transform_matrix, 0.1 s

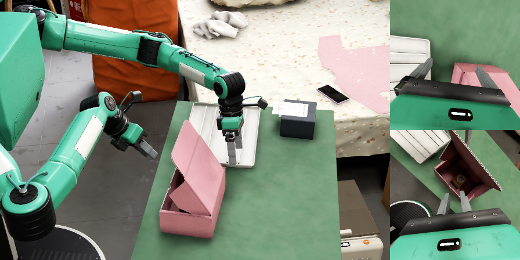R 518 -122 218, 52 23 -82, 74 -60 30, 25. L 743 39 112, 13 -27 -96, -7 -96 26, 110. Base. Camera 843 -1444 1290, -12 80 -59, 99 13 -2
right matrix: 0.422 0.740 0.524 0.518 0.764 -0.602 0.233 -0.122 0.488 0.302 -0.819 0.218; gripper: 0.025
left matrix: 0.989 -0.075 0.129 0.743 -0.038 -0.963 -0.267 0.039 0.144 0.259 -0.955 0.112; gripper: 0.110
base: 0.000 0.000 0.000

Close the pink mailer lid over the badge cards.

right matrix: 0.322 0.824 0.466 0.522 0.846 -0.472 0.248 -0.107 0.424 0.315 -0.849 0.226
left matrix: 0.993 -0.073 0.091 0.742 -0.044 -0.959 -0.279 -0.012 0.108 0.273 -0.956 0.098
